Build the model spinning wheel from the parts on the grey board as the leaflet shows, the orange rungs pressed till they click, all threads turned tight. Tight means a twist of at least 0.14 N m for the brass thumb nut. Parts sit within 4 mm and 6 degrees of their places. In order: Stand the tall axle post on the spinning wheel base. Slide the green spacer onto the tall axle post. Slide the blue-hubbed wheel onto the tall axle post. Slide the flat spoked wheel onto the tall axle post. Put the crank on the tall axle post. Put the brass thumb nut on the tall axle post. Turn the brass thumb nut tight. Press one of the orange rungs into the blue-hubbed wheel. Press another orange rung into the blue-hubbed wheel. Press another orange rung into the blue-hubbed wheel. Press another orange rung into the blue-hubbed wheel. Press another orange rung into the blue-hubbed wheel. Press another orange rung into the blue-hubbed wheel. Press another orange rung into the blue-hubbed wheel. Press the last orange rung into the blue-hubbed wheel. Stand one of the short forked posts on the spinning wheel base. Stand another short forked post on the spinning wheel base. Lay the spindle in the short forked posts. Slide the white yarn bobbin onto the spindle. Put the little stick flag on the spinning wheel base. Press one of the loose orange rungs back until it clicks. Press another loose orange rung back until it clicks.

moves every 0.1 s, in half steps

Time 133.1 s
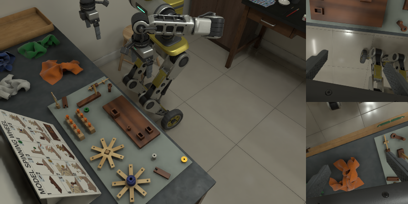C551 R430672503500600500556500417110e411627572 L492671435500600500444500583110e562627449

hold
hold
L503500496500498500500
L505502493501496502500
L511504490500494504500
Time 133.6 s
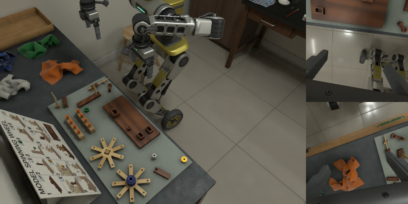C551 R430672503500600500556500417110e411627572 L493671434499600500443499582110e563628449

L515504486500492504500e519514502
L518506482501492506500e522516504
L519510479502490508500e525524501
L521514479502488508500e526532498
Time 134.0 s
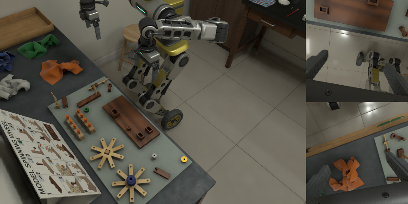C551 R430671503500600500556500417110e411627572 L497672431494600501437495578110e568632449

L521516479502488508500e526536498
L519520479503488510500e523542497
L513524480505490511500e522548496
L507530483505490511500e517550494
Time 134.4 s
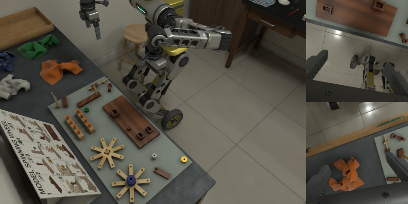C551 R430672503500600500556500417110e411627572 L500677426486599503432488572110e573641449

L501534484505492511500e512552492
L492534488505494511500e503558487
L483534493505498511500e495558485
L472534498504500509500e487556482
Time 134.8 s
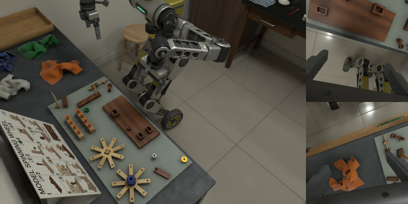C551 R430672503500600500556500417110e411627572 L498685424478597507431479569110e574653446

L462532501504504507500e477554480
L453530505502506508500e467552479
Re500500500 L445524510499508507500e460542478
L437516513498510505500e452534475
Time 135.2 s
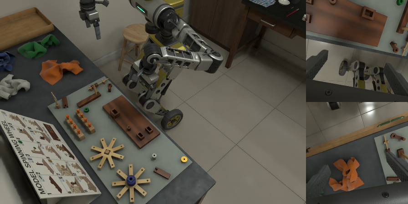C551 R430672503500600500556500417110e411627572 L488690425473596509435475572110e568664442

L428508518494514505500e445522474
L429504520493514504500e444512477
L432496521490514503500e443504479
L433490522487514502500e439500481
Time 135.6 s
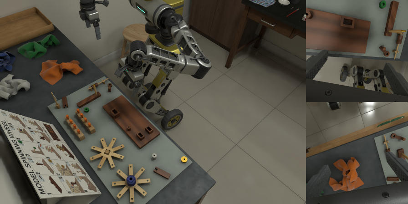C551 R430672503500600500556500417110e411628572 L474691429472596507442478579110e555667437

L437486522485514501500e445492485
L441482521483514502500e445484488
L447478520483514502500e448478490
L454478519482512500500e453476492
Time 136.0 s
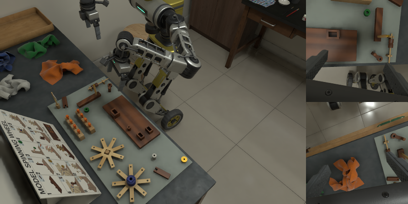C551 R430672503500600500556500417110e411628572 L460687434472596497452489587110e543664434

Re500498500 L459478516482510500500e458472496
L462478514482508500500e463472498
L470480511484506499500e470476499
L476482510487506500500e476476501
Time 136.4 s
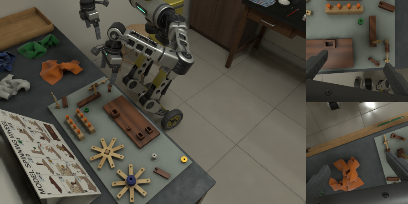C551 R430672503500600500556500417110e411627572 L453682437472595486457501590110e534659433

L481484507488504499500e480482501
L487486504491502500500e483484502
L490492503494502501500e494488501
L496496502
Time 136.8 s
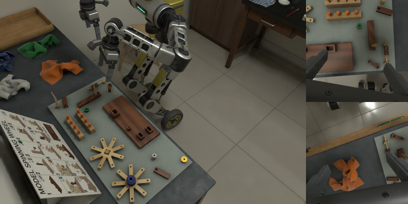C551 R430671503500600500556500417110e411627572 L450680438472594481459506591110e531655434

hold
hold
hold
B500500502
B500500508
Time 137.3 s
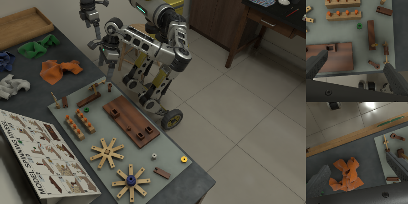C551 R430672502500600500556500417110e411627571 L451680438471594481459506591110e531655434

B501500515
B501500521
B501500527
B501500533
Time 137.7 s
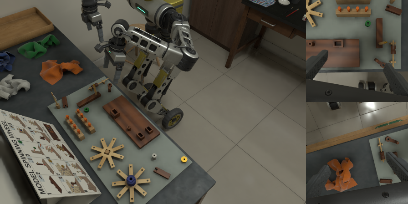C551 R433672498500600500560500420110e411627565 L457680434473594479454506588110e539655435

R502500499 L502500499 B501500540
B501500545
B502500551
B502500556
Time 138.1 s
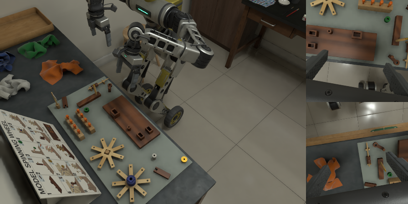C551 R443672486500600500572500431110e411627551 L477680427476594475441506580110e555655439

B502500561
R502500499 L502500499 B502500565
B502500569
B502500573
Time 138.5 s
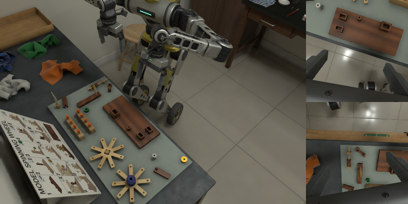C551 R459672473500600500584500446110e414627531 L504680422481594471426506567110e577655449

B503501577
B503501580
L502500499 B503500581
B502500583
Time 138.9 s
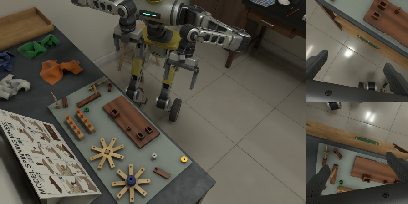C551 R481672462500600500595500468110e423627508 L537680423489594467412506547110e601655467

B502500585
B503500586
B503500586
B503500585
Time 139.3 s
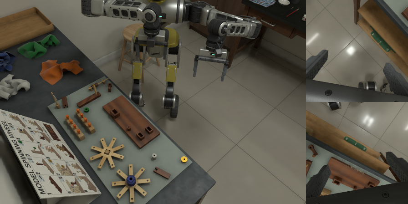C551 R503672457500600500600500490110e438627486 L566680432496594466404506526110e621655492

B503500585
B503500584
B503501582
B502501580
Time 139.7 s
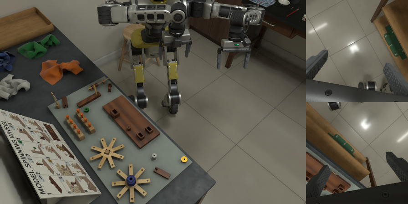C551 R532672457500600500598500518110e458627469 L599680451506594466400506498110e634655521

B502500577
B502500574
B503500571
B502500567
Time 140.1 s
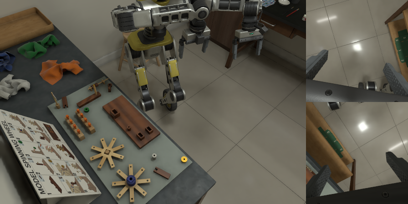C551 R553672464500600500592500539110e479627459 L621680472513594468403506476110e639655548

B502500562
L497500499 B502500557
B502500553
L499500498 B502500547
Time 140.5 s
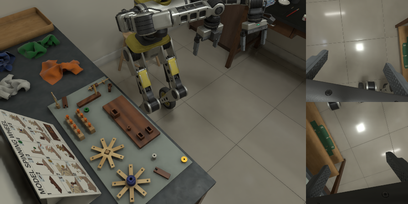C551 R568672471500600500584500554110e497627454 L633680491519594471408506460110e639655570

B501500541
B501500535
B501500530
R499500498 B501500523
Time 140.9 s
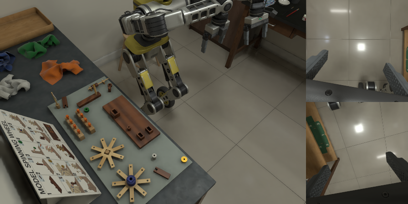C551 R576672477500600500578500563110e508627453 L639680503521594473413506451110e636655583

L499500498 B500500516
B500500510
L499500498 B501500504
B509500501
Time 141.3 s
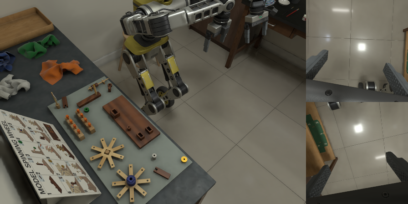C551 R578672478500600500576500564110e512627453 L640679506522594474414506449110e635655587

R499500498 B522500500
B536500500
B548500500
B556500500
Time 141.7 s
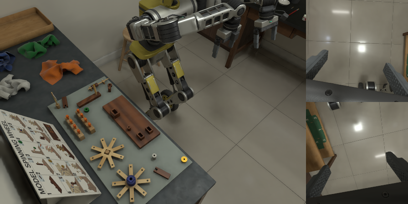C551 R589671466500600500576500564110e521627442 L651679493522594474414506449110e644655577

B561500501
B561500501
B558500501
B550500500
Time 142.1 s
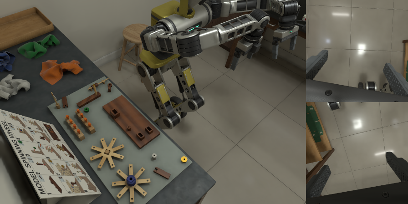C551 R606672446500600500576500565110e538627422 L668680474522594474414506449110e661655557

B539500500
B526500500
B512500500
B502500497
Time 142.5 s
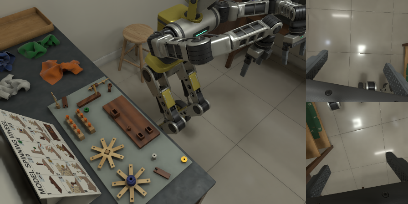C551 R612672438500600500576500565110e546627413 L674680466522594474414506449110e669655547

B499500491
B500500483
B501500475
R499500498 L499500498 B502500467
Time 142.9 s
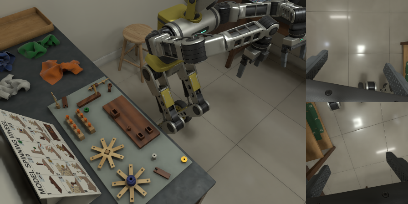C551 R608672435500600500580500560110e541627413 L671680459521594472411506454110e670655542

B502500459
L499500498 B503500453
B503500447
L499500498 B503500441
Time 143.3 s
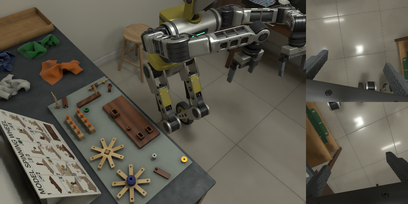C551 R596672426500600500588500548110e528627414 L662680440516594470406506468110e674655523

B502500435
R497500499 B503500430
L500500500 B503500426
B503500423
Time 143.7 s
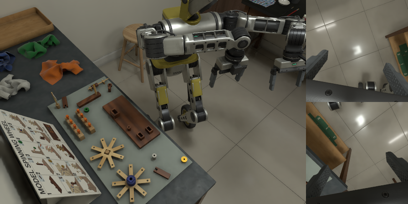C551 R576672416500600500596500528110e508627418 L644680416510594467401506488110e673655496

B503500420
L500500500500502500500 B503499417
L499500498 B504499416
B504500416
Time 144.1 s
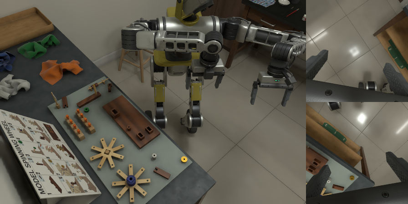C551 R552672410500600500600500503110e486627429 L617680393501594466401506514110e666655463

B503500416
B503500417
B503500419
B503500421
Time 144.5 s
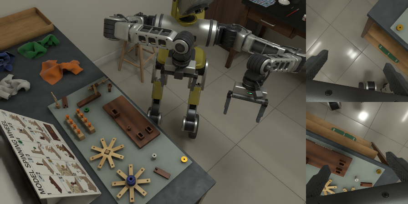C551 R527672410500600500598500479110e468627445 L586680377492594467408506538110e650655434

B503500424
B503500428
B503500433
L503500501 B503499438
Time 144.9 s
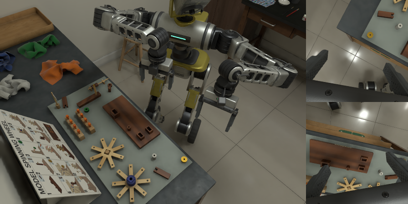C551 R506672415500600500591500459110e455627462 L557680371486594469418506557110e631655412

B503499443
B502500449
R502500499 B502500456
B501500464
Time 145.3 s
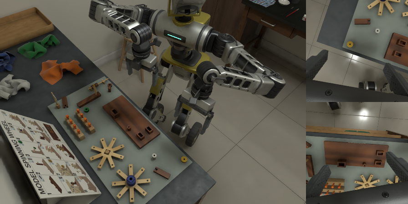C551 R492672421500600500584500446110e449627476 L537680370481594471427506568110e614655399

B501500471
L502500499500498500500 B501500479
R502500499 B501500486
L502500499
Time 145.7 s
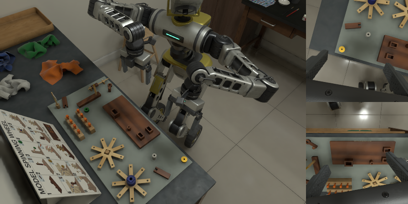C551 R487672424500600500581500441110e447627482 L529680370480594472430506571110e606655394

hold
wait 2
R500500500
hold
hold
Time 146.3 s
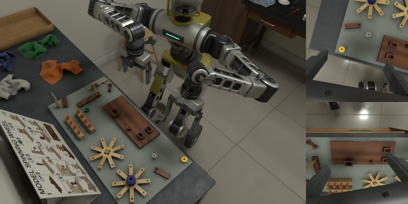C551 R488672424500600500581500441110e447627482 L529680370480594472430506571110e606655394

R472526516491506509460
R444554535483512520460
R424570549479512521460
R418572555479512521474
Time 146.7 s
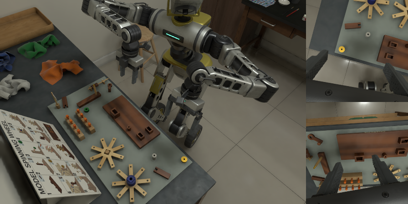C551 R477681430489599490577502436058e438629491 L529680370480594472430506571110e606655394

R413574559480512519500
R411574560481510516500e448528584
R411574560483510515500
R412572557483510515500
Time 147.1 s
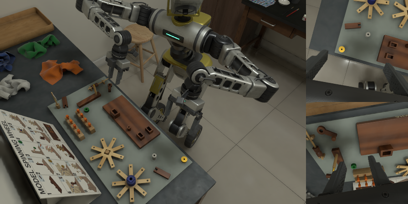C551 R456699444473593476570502429044e426635510 L529680370480594472430506571110e606655394

R411576551483510515500
R415578540485508514500
R430574522487506511500
R450564503491504509500
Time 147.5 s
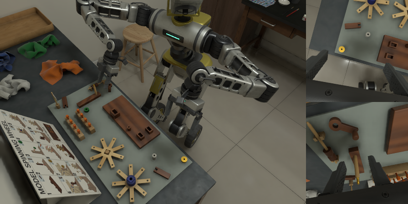C551 R440715451464588468566500425044e420647525 L529680370480594472430506571110e607655394

R473540496
R489514496499502503500
hold
R500498500
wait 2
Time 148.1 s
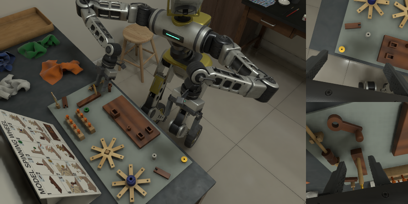C551 R437719451462587468565500424044e419650525 L529680370480594472430506571110e606655394

R491520491497500499500e500502496
R483540484
R483540484
R487530488
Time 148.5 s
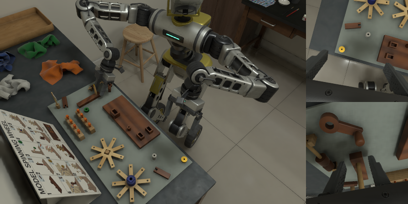C551 R435725448462587467565499424044e419652523 L529680370480594472430506571110e606655394

R492518493
R496512497
hold
hold
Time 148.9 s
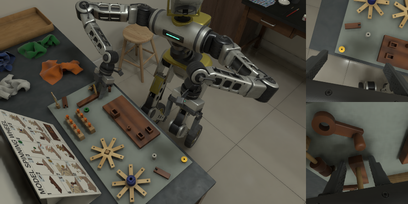C551 R434728447462587467565499424044e419653522 L529680370480594472430506571110e606655394

R500500500
hold
R500500500500500500460
R500500500500500500460
R500500500500500500460
R500500500500500500490
R500496500500502500490
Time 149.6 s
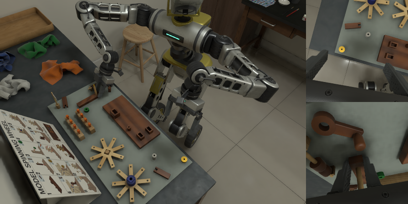C551 R434728447462587467565499424025e419653522 L529680370480594472430506571110e606655394

R501476497495510498490
R504456494487522496500
R509450487474542488500
R516454479462560483500
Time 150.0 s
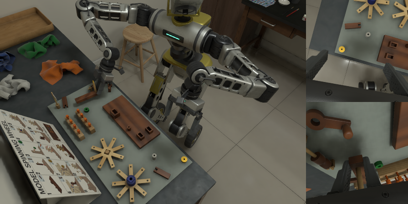C551 R434720446460585465551488415025e419652523 L529680370480594472430506571110e606655394

R523460470457568481500
R526462467453570479500e506502459
R527466464453570477500e505504457
R529466463450568476500e508508453
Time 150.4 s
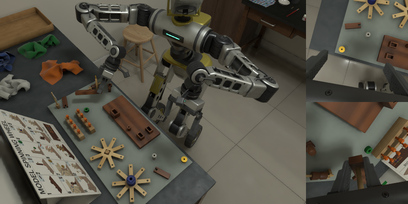C551 R440712439454579460500455411025e420653515 L529679370480594472430506571110e606655394

R530466462449566474500e510510453
R530462462446564473500
R529460463446564473500
R529460463445562471500
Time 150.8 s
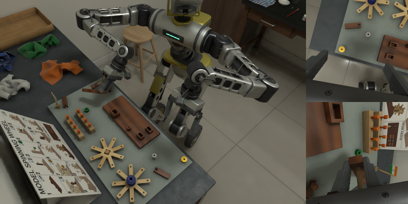C551 R446704431447572454452431446025e423656505 L529680370480594472430506571110e606655394

R530458462445560470500
R529456463443558471500
R529454465442556469500e522490455
R528454466441556467500e528458457
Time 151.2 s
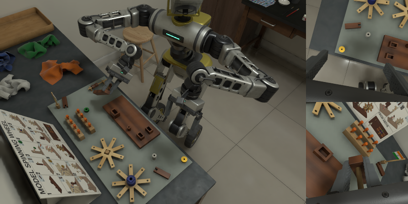C551 R452696424443565450427432495025e427657494 L529680370480594472430506571110e606655394

R528454466439554468500e529444461
R526456467438552466500e533448463
R523464470437548464500e533458468
R521476474438546466500e529458474
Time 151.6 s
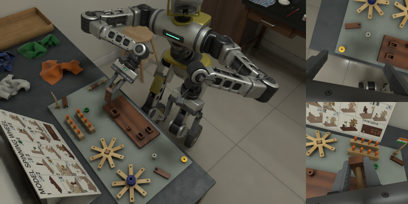C551 R458686416437556446424468556025e434647487 L529679370480594472430506571110e606655394

R515504481447538471500e525470479
R508524489462528477500e517498480
R503522496478514487500e506508490
Re501506497
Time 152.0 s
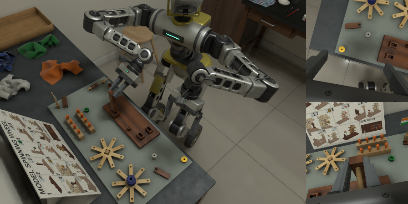C551 R460688413434550444435500576025e438644483 L529680370480594472430506571110e606655394

hold
hold
R500508500502502499500
R500516500503502501500
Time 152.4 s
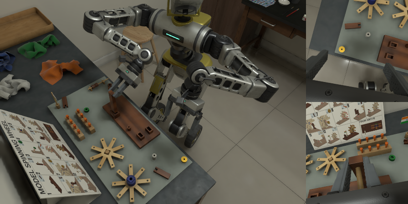C551 R460689414434550444435501576025e438645483 L529680370480594472430506571110e606655394

R500518500e505502493
R500516500e506496495
Re504494498
hold
